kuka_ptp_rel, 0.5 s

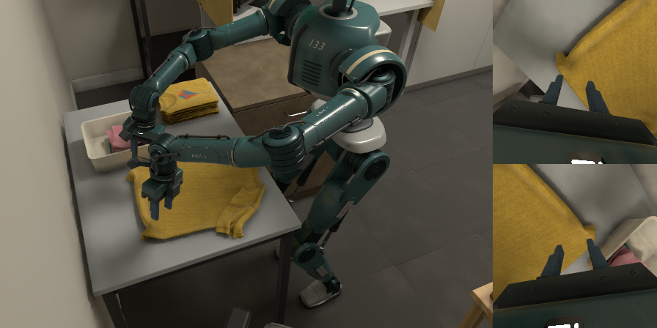R joints 77 10 -81 57 68 -83 -7, 606 -60 106, 17 -2 -99, 80 -58 15, 45. L joints 86 22 -102 65 85 -70 -9, 606 148 85, 17 1 -99, -80 -58 -14, 44. Torso joints 392. Base. Camera 694 967 988, -28 -68 -68, -92 38 0

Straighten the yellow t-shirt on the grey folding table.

R: PTP_REL {A1 -1.49, A2 -0.07, A3 2.46, A4 -0.11, A5 -1.05, A6 -1.75, A7 17.86}
L: PTP_REL {A1 -1.32, A2 1.06, A3 1.31, A4 0.36, A5 -0.39, A6 -0.77, A7 17.85}
SET_torso({t1 -1.1})
